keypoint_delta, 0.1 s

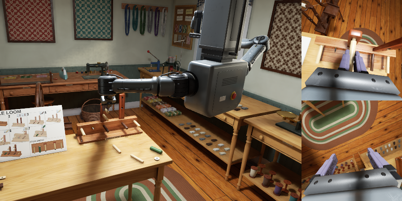R 515 407 1839, -13 99 7, -25 -10 96, 94. L -284 611 1543, -26 82 51, 89 0 46, 17. Base. Camera 836, 2 33 95, 100 -6 0

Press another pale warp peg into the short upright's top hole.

R500500500 L495497509483498495513498510 B500500500
